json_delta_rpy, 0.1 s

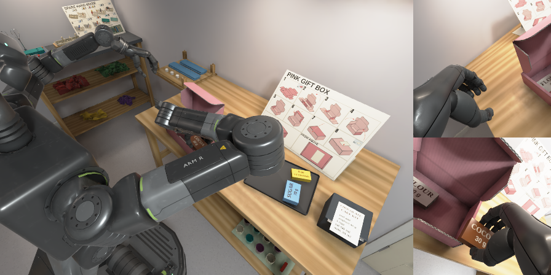R 429 -125 947, 0 0 -100, 96 -27 0, 43, tips 16 19 124, 21 77 126, 4 76 125, -13 76 121, -27 73 109. L 564 254 1066, 6 -22 -97, -89 42 -15, 34, tips 15 -22 125, 21 -72 126, 4 -71 125, -13 -72 122, -28 -74 109. Base. Camera 12 -473 1530, 56 41 -72, 58 -81 0

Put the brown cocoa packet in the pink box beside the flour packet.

{"right": {"position": {"x": 9.4, "y": 21.3, "z": -1.3}, "grip": 0.29}, "left": {"position": {"x": 0.2, "y": 0.5, "z": -0.2}, "grip": 0.35}}
